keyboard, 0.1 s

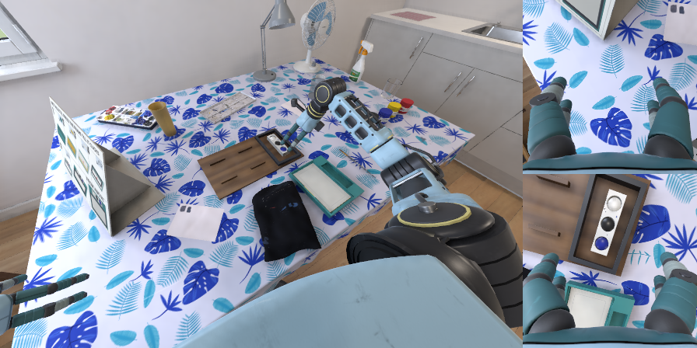R 141 459 545, -26 94 22, 65 0 76, 112, tips 19 -74 126, 19 74 126, -19 74 127, -19 -74 126. L -455 444 35, -1 86 50, 100 0 2, 112, tips 19 66 131, 19 -66 131, -19 -66 131, -19 66 131. Base. Head -26 52. Camera 566, 0 79 61, 100 0 0

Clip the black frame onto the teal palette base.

R> a11 f2 w6 i2 e4 j1
